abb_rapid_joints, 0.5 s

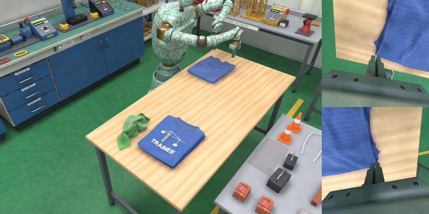R joints 97 -7 -74 51 116 -118 -78, 593 59 904, 1 5 -100, 11 99 5, 4. L joints 130 25 -116 123 127 -81 107, 404 96 904, 0 4 -100, -10 -99 -4, 3. Torso joints 223. Base. Camera 1237 -1895 2033, -44 62 -65, 82 57 -1
T_ROB_R: MoveAbsJ [97.4,-7.5,-74.4,50.7,115.9,-118.3,-77.6], vmax, fine, tool0;
T_ROB_R: g_MoveTo 3.6;
T_ROB_L: MoveAbsJ [130.3,25.5,-115.9,123.1,127.1,-81.4,106.5], vmax, fine, tool0;
T_ROB_L: g_MoveTo 3.3;
Set_torso [223.0];
Set_base [0.0,0.0,0.0];

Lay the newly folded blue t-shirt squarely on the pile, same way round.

T_ROB_R: MoveAbsJ [96.6,-3.4,-74.9,55.7,116.7,-119.4,-75.7], vmax, fine, tool0;
T_ROB_R: g_MoveTo 38.4;
T_ROB_L: MoveAbsJ [129.2,21.6,-114.9,121.8,126.6,-79.8,108.1], vmax, fine, tool0;
T_ROB_L: g_MoveTo 37.1;
Set_base [0.0,0.1,0.0];
